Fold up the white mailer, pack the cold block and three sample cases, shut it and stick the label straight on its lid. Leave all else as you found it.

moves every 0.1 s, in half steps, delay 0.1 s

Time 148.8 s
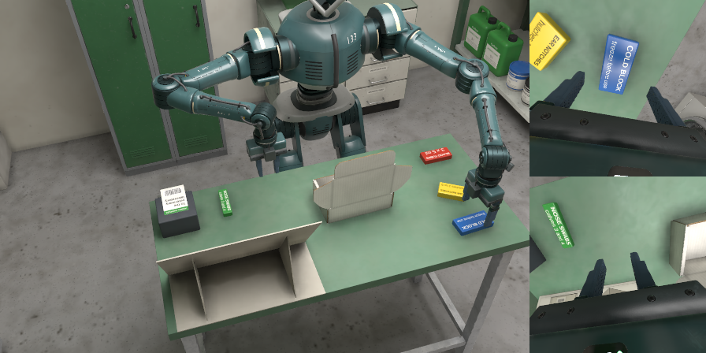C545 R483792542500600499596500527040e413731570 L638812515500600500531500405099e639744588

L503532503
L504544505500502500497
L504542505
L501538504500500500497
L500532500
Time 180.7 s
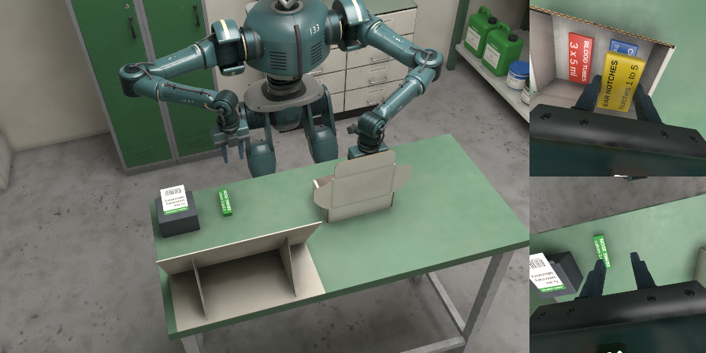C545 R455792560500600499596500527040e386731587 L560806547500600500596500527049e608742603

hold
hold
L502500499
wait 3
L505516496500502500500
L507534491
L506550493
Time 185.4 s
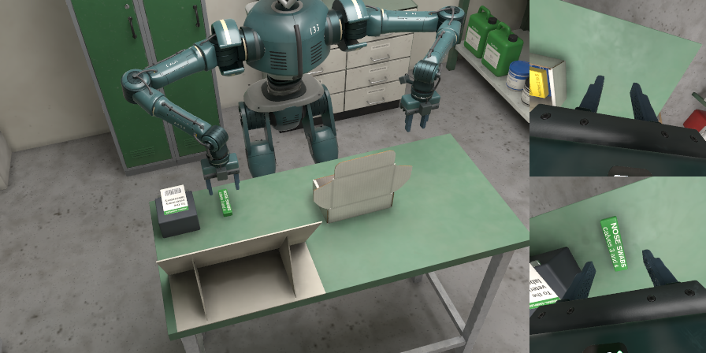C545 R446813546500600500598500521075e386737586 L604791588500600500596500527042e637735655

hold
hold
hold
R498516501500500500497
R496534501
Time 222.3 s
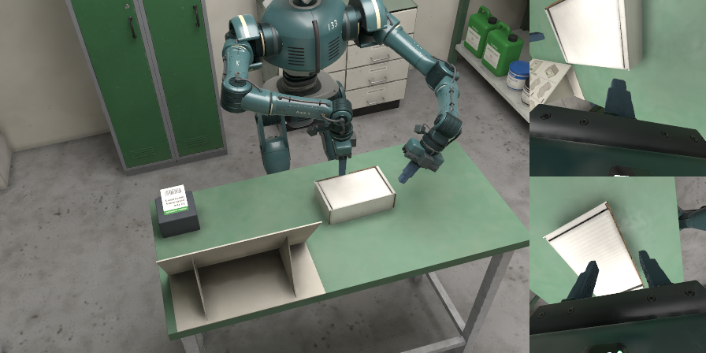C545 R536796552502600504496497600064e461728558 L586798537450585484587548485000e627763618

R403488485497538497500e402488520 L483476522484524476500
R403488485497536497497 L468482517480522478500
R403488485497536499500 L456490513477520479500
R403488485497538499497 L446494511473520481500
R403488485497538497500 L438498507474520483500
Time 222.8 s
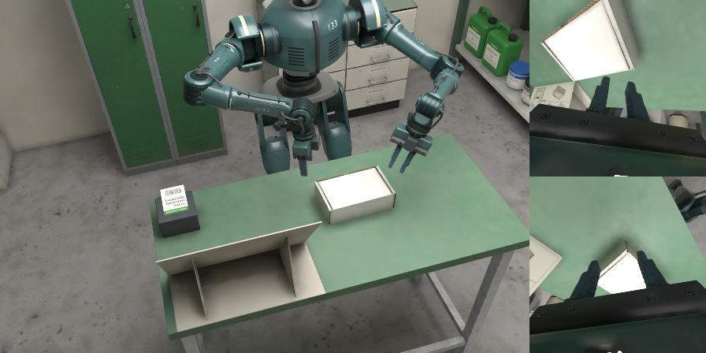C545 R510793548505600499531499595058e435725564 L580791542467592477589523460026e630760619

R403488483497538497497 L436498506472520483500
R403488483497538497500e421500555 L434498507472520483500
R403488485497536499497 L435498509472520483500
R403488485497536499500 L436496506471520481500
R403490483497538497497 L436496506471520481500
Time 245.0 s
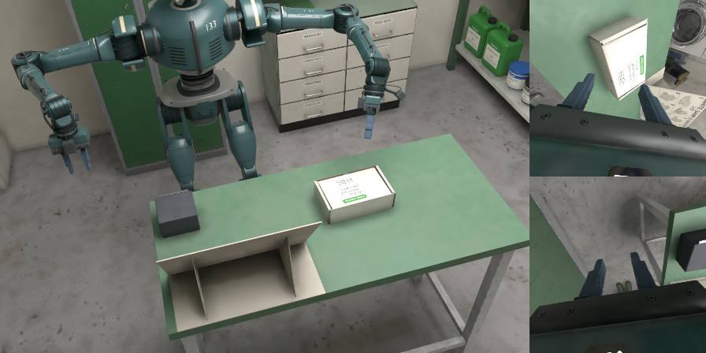C545 R338784546505598483596500527040e293734617 L565786578486581443481441421070e553740679

L528478581
L521484563503500501500
L515488543503500501500
L509494522
hold
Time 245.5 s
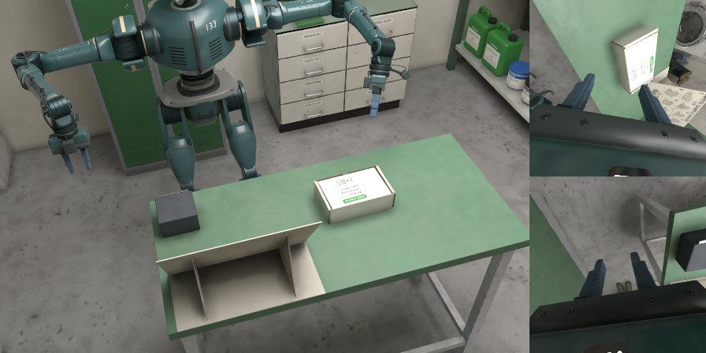C545 R338784546505598483596500527040e293734617 L571781595486582444480442421070e551734695

hold
hold
hold
hold
hold
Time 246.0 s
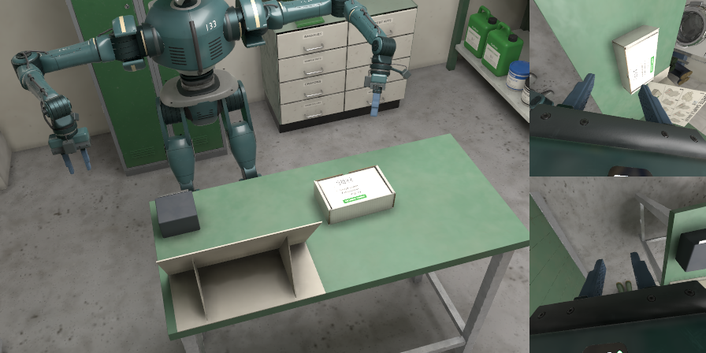C545 R338784546505598483596500527040e293734617 L571781595486582444480443421070e551734695

hold
hold
hold
hold
hold
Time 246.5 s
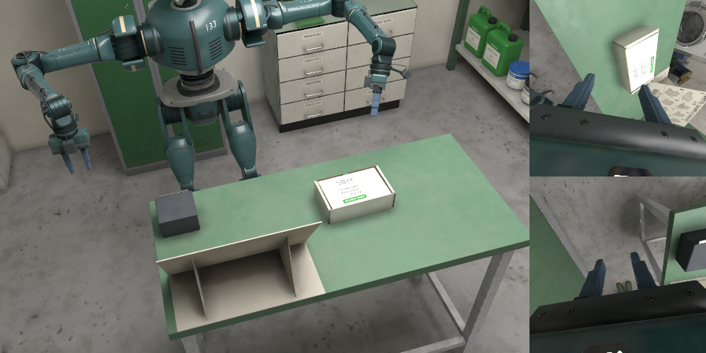C545 R338784546505598483596500527040e293734617 L571781595486582444480443421070e551734695

done
